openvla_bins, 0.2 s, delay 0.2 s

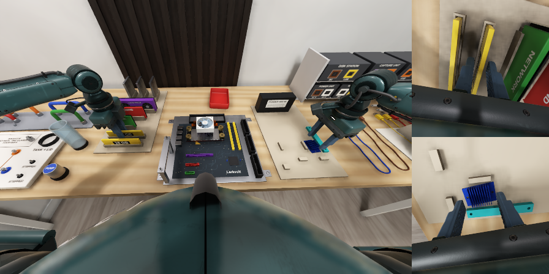R 399 9 489, 0 64 77, -15 -76 63, 51. L -319 -19 523, 0 64 77, -2 -76 64, 21. Base. Head 0 50. Camera 427, 0 -64 -77

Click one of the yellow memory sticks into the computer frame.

128 128 128 128 128 128 117 128 128 128 128 128 128 0 128 128 128 128 128
